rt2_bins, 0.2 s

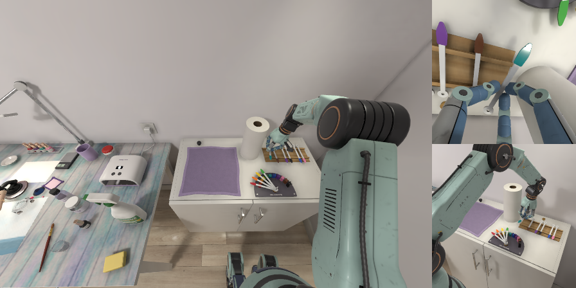R 576 -56 64, 4 19 -98, 17 97 19, 9, tips 0 -15 147, 8 6 147, -10 7 146. Base. Camera 52 215 697, 65 4 -76, 6 -100 0

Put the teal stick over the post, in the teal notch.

0 102 122 133 123 130 50 255 128 128 128 128 127 128 128 128 128 128 128 128
